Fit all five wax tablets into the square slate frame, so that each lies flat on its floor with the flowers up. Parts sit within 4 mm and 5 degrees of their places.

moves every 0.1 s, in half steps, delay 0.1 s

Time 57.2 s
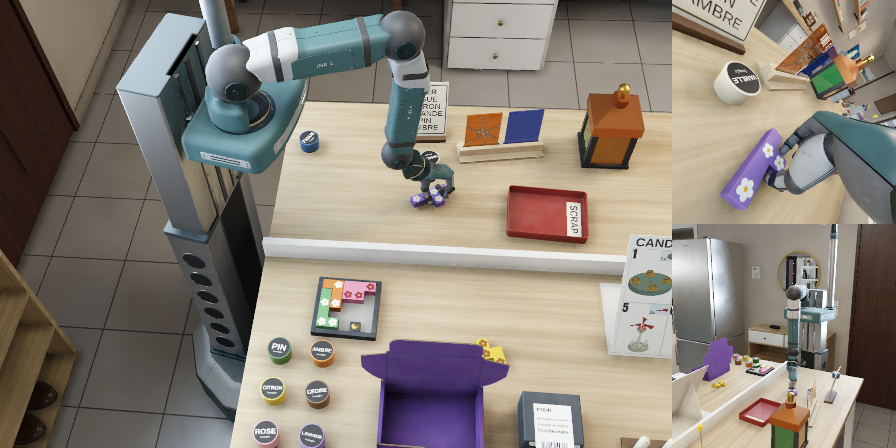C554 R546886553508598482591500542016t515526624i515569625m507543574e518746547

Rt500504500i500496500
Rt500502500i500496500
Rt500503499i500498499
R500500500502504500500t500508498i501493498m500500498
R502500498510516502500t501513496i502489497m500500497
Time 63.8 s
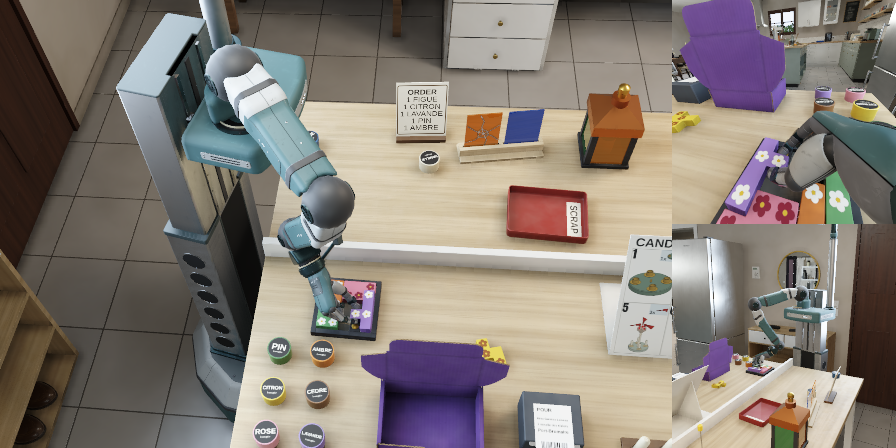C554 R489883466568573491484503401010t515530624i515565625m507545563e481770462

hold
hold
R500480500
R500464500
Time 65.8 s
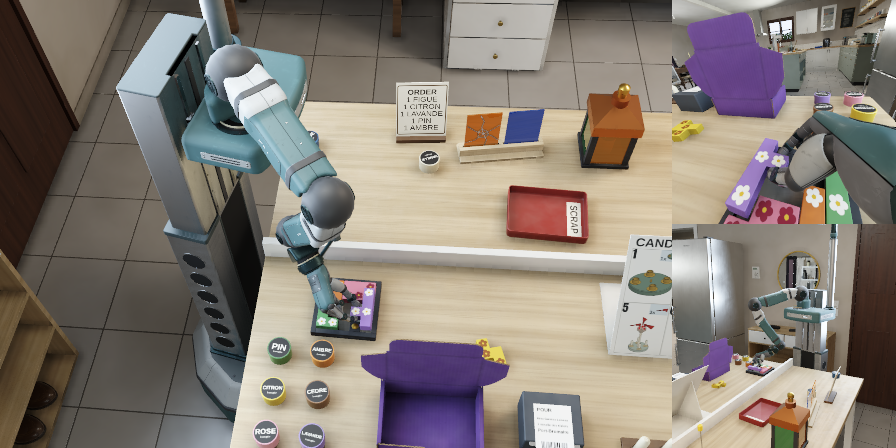C554 R489881466571570488483500401010t515530624i515565625m507545563e481771462

R500510500
R500510498
R500510500
R500506500
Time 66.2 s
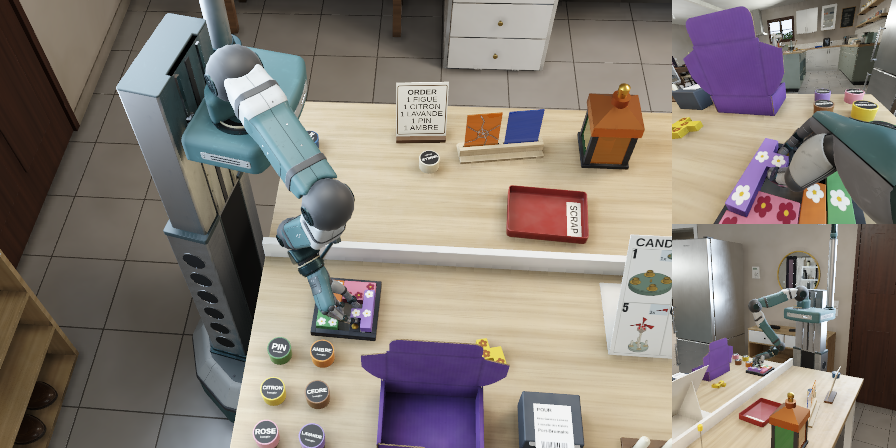C554 R489883466571570488483500401010t515530624i515565625m507545563e481773463

R500504500
hold
hold
hold
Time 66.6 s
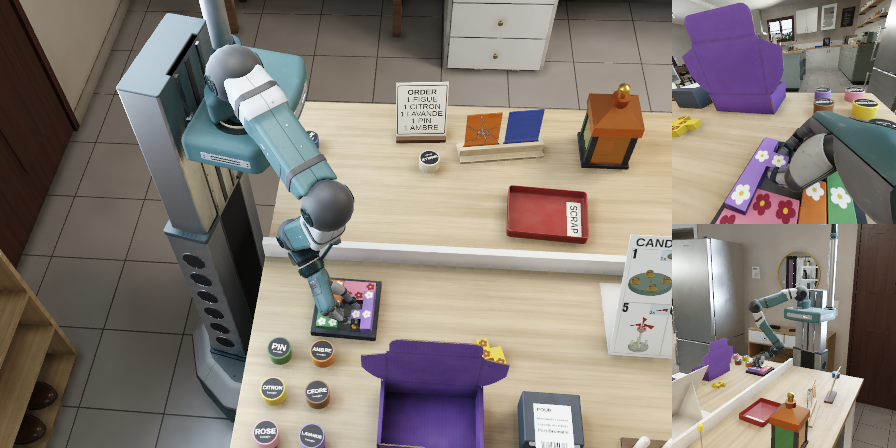C554 R489884466571570488483500401010t515530624i515565625m507545563e481774463

hold
R498498500
R496498501
hold
R498502500500500500500
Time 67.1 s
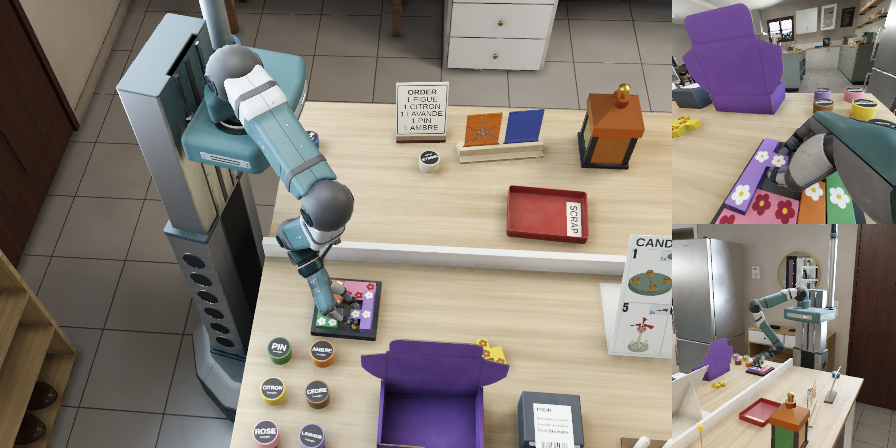C554 R489884466571570488483500401010t515530624i515565625m507545563e480774463

hold
hold
hold
hold
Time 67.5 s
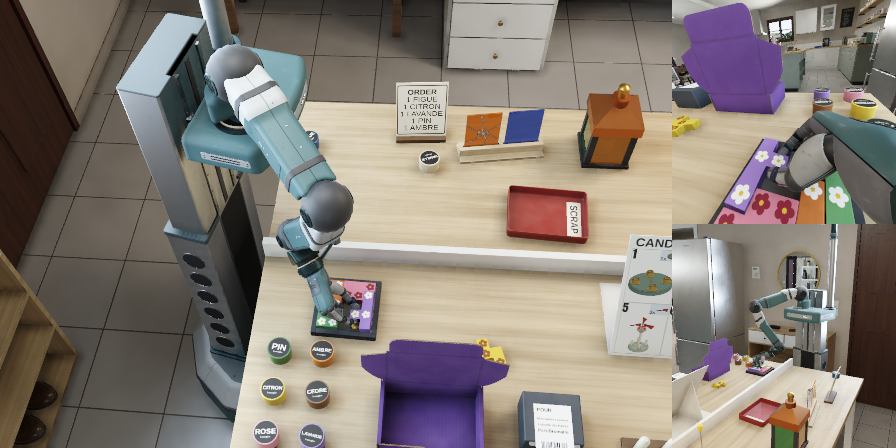C554 R489884466570570488483500402010t515530624i515565625m507545563e480774463

Rt500508498i501492498
R498500500t500502500i500498500
R498498500t500498500i500502500
R498496500t500497500i500504500
R500494500500500500500t500493500i500506500m500500501
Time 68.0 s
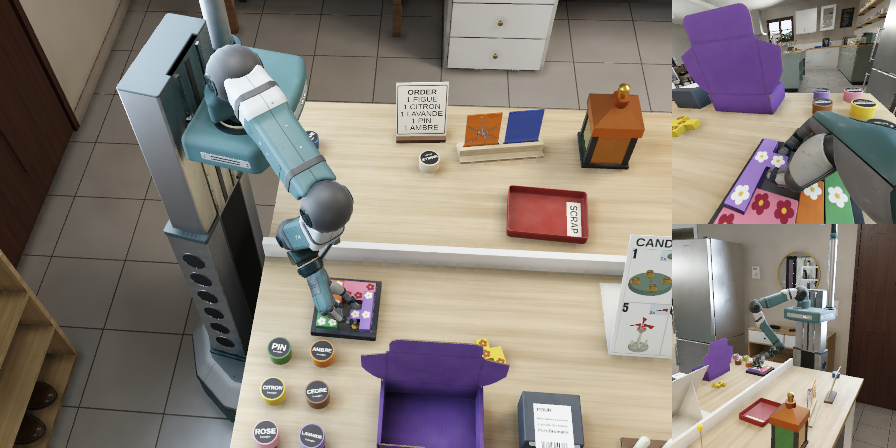C554 R489884466570570488483500402013t515528625i515567625m507545563e480774463

R500490500t500493500i500506500m500499505
R500482500t500495500i500503500m500500506
R500476500m499500506
R500482500m499500506
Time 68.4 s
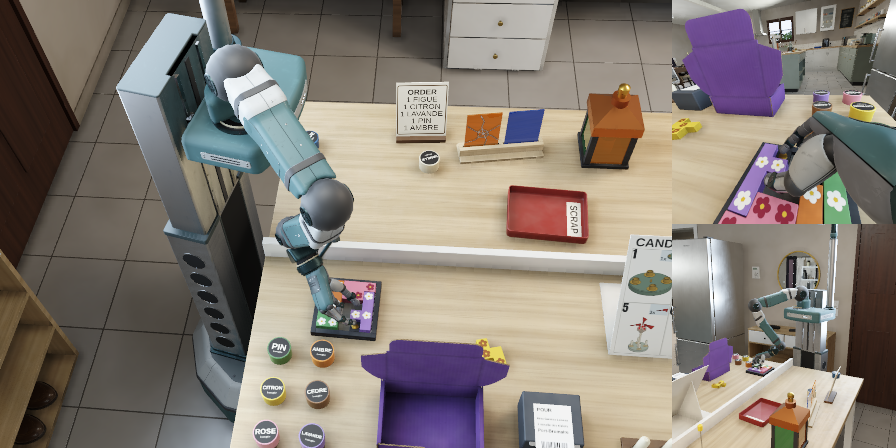C554 R489881466570570488483500402022t515522625i515572625m507544568e480772462

Rm500499505
R500500500m500500502
Rm500500502
R504500497t500494500i500505500
R527494490500494500500t500485500i500515500
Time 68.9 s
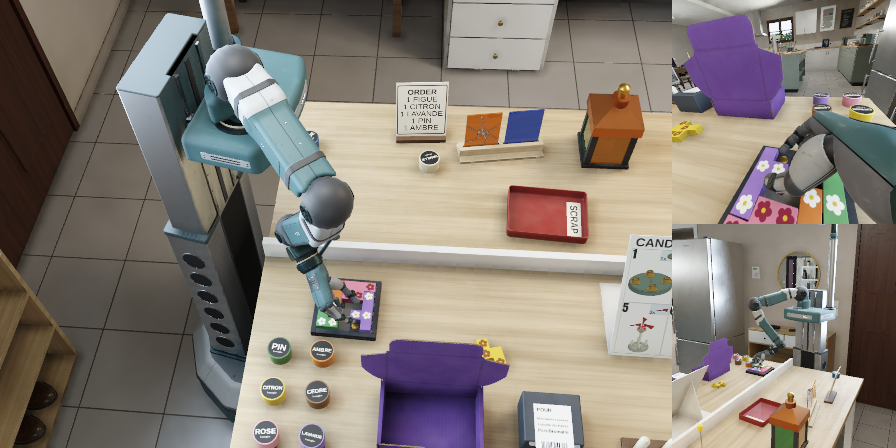C554 R489879466570570488483500402023t515520625i515573625m506543574e481770462

R554486482498488500500
R587486472496480501500
R610490465494478503500
R623496461496476503500
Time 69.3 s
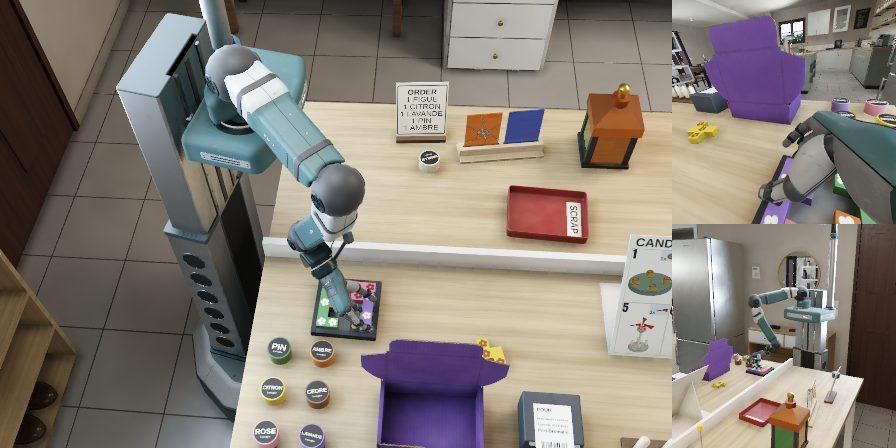C554 R502877462571570493492498400043t515507625i515587625m506543574e486764464

R627498460496478501500t500499500
R629500460498482500500
R631502460500484502500
R629504460502486502500
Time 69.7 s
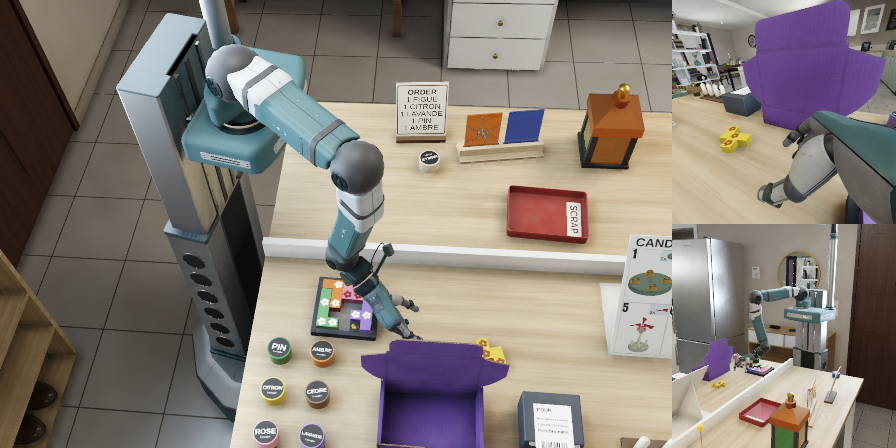C554 R532878453570571503508496400045t515506625i515587625m506543574e497756473

R627504460504490501500
R616508462504492501500
R600510468504494501500
R575514476502496502500
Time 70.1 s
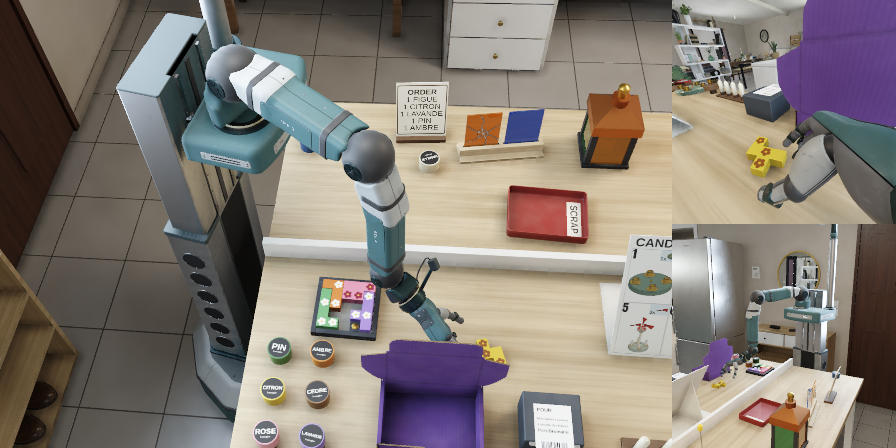C554 R554879446570571509514499401045t515506625i515587625m506543574e500756477

R552516482502496502500
R527510490
hold
R498500498
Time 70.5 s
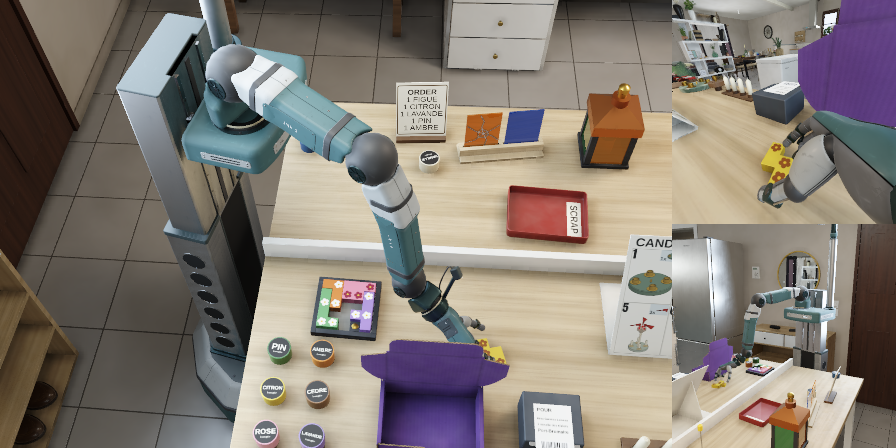C554 R563881444569572512516500401045t515506625i515587625m506543574e502761479

R498500498
hold
hold
hold
R500512498t500504500i500495500
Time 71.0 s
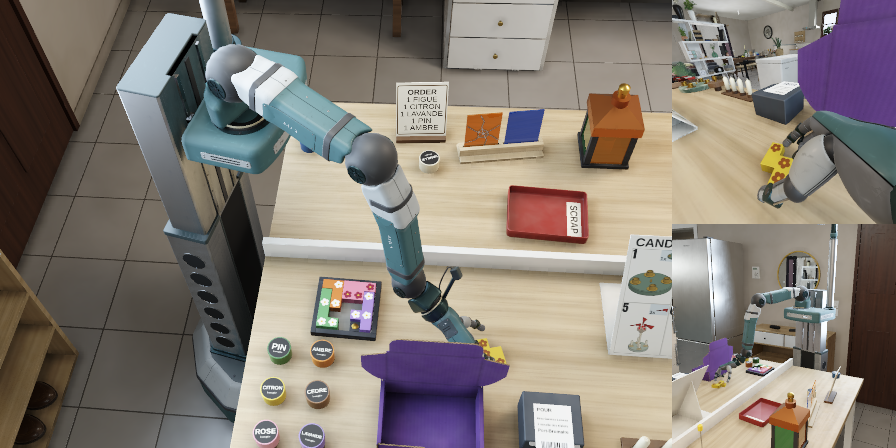C554 R563881443569572511516500401045t515506625i515587625m506543574e502761479

R500522498
R500526498t500504500i500495500
R498522498t500503500i500495500
R500512498t500503500i500495500
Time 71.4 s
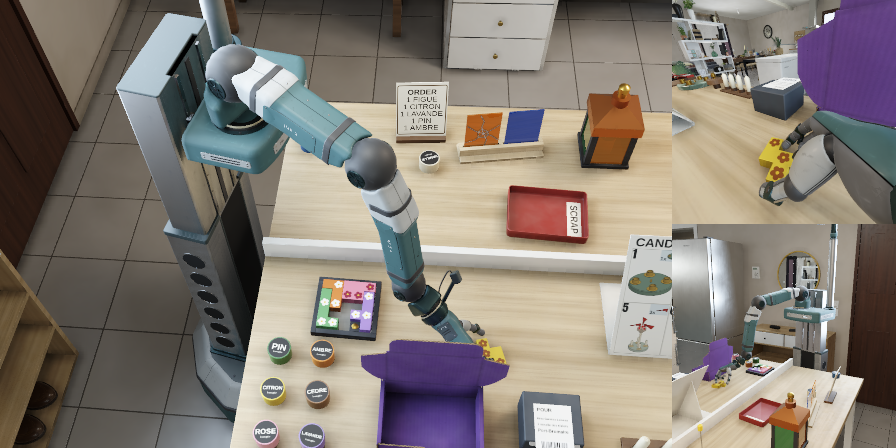C554 R563885443569572511516500401039t515509625i515582625m506543574e501765480

R498506500500500500500t500503500i500495500
Rt500504500i500495500
Rt500504500i500495500
Rt500499500i500499500
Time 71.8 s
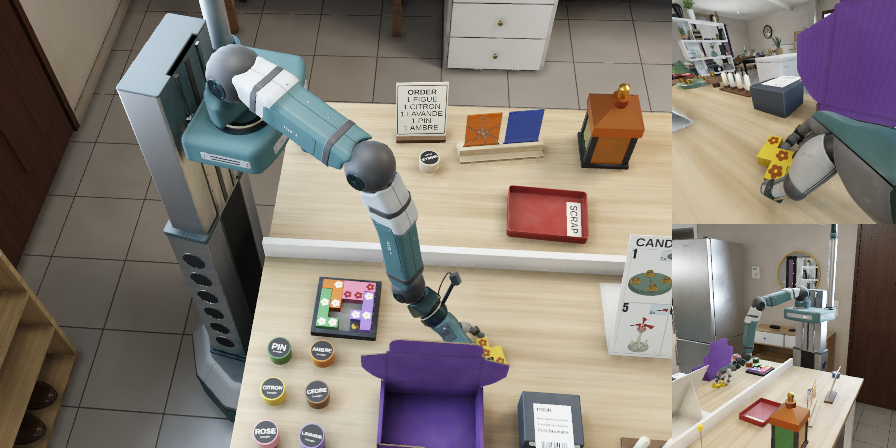C554 R563887443569572511516500401032t515513625i515576626m506543574e501767480

Rt501504499i501495499m500500499
Rt501510499i501491498m500500497
R502500500500498502500t501514499i501487498
R504498499496492515500m500500497
R506496497492482530500t500514498i501487498m500500497
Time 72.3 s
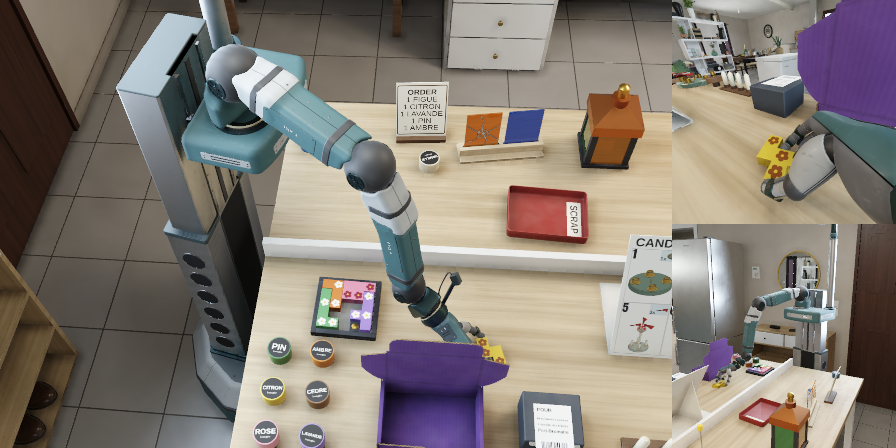C554 R563887443568573512517500401031t515514624i515575625m506543571e501766480

R508496499487468545500m500500497
R510494498484458551500m500500497
R510496500480450552500
R509496503475444548500i502486498m500500497
